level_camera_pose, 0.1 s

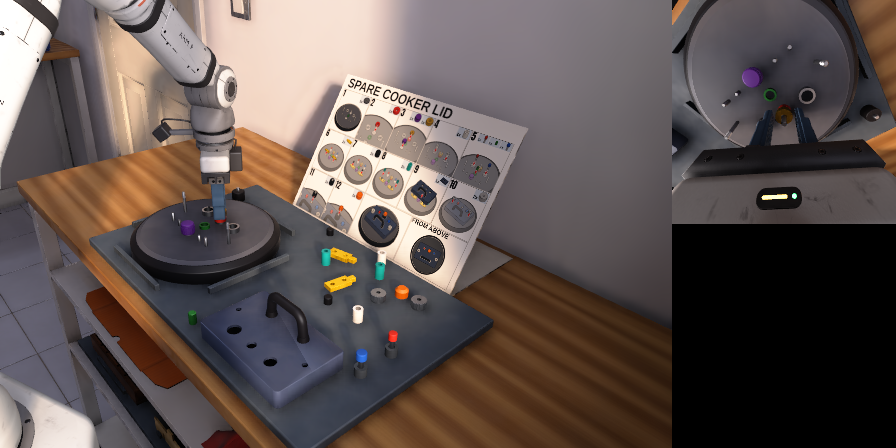R -199 478 913, -1 100 0, -16 0 99, 31. Base. Camera 557, 1 48 87, 100 -3 0
R450619478499600500484500599031 B500500500

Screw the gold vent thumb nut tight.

R450619478500600500443499582000
